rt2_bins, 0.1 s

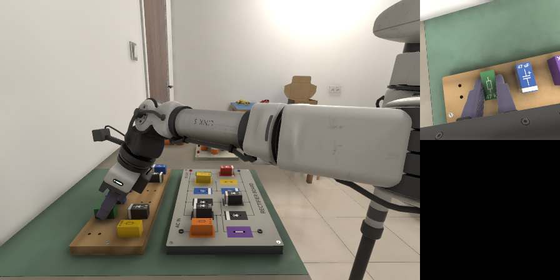R 889 29 39, 52 0 -85, -2 -100 -1, 19. Base. Camera 690 415 307, -4 -96 -29, -100 3 1

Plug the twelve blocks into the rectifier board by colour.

0 128 128 134 128 128 128 255 128 128 128
